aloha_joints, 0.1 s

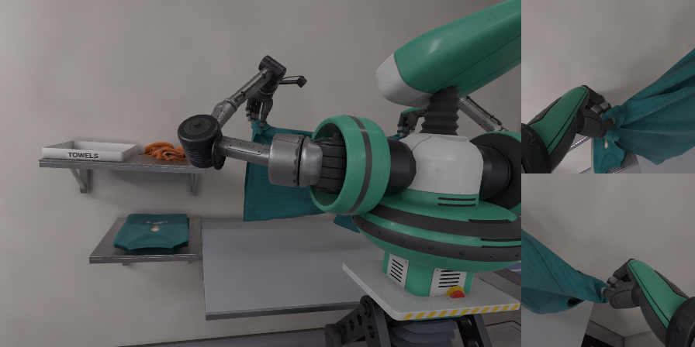R joints 90 69 -48 108 72 -86 33, 498 -315 1342, 26 1 -97, 97 0 26, 0, tips 19 47 122, 16 61 126, 3 51 124, -13 49 122, -27 51 109. L joints 90 62 -48 111 66 -90 39, 502 262 1340, 27 0 -96, -96 1 -27, 2, tips 16 -41 123, 20 -59 126, 3 -57 126, -13 -51 122, -27 -53 109. Torso joints 356. Base. Camera -484 488 1354, 95 -23 -19, -22 -97 9
[1.571, 1.084, -0.843, 1.940, 1.153, -1.564, 0.689, 0.02, 0.016, -0.041, 0.123, 0.020, -0.059, 0.126, 0.003, -0.057, 0.126, -0.013, -0.051, 0.122, -0.027, -0.053, 0.109, 1.574, 1.211, -0.842, 1.892, 1.248, -1.496, 0.580, 0.00, 0.019, 0.047, 0.122, 0.016, 0.061, 0.126, 0.003, 0.051, 0.124, -0.013, 0.049, 0.122, -0.027, 0.051, 0.109, 0.356, 0.000, 0.000, 0.000]

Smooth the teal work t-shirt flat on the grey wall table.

[1.572, 1.085, -0.843, 1.941, 1.152, -1.566, 0.689, 0.00, 0.020, -0.068, 0.109, 0.020, -0.039, 0.118, 0.004, -0.046, 0.121, -0.013, -0.050, 0.122, -0.027, -0.053, 0.109, 1.575, 1.211, -0.842, 1.892, 1.248, -1.497, 0.580, 0.00, 0.019, 0.071, 0.108, 0.019, 0.037, 0.117, 0.004, 0.045, 0.121, -0.013, 0.049, 0.122, -0.027, 0.051, 0.109, 0.356, 0.000, 0.000, 0.000]
